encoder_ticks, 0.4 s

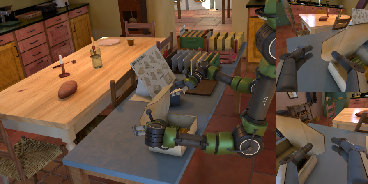R joints 20 6 95 76 -97 23, 616 -192 182, 79 51 -34, 54 -84 0, 50, tips 0 -34 145, 12 33 146, -12 33 146. L joints 18 7 95 75 -96 25, 623 183 180, 79 -50 -36, -53 -85 1, 50, tips 0 34 145, 12 -33 147, -12 -33 147. Torso joints 624. Base. Camera 43 1287 915, 43 -81 -41, -90 -42 -11
2276,2116,3134,2916,944,2309,50,0,-34,145,12,33,146,-12,33,146,2258,2125,3128,2904,958,2332,50,0,34,145,12,-33,147,-12,-33,147,624,0,0,2048

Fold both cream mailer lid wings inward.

2271,2129,3119,2911,951,2311,50,0,-34,145,12,33,147,-12,34,147,2250,2135,3111,2909,960,2311,51,0,34,145,12,-33,147,-12,-34,147,624,0,0,2048
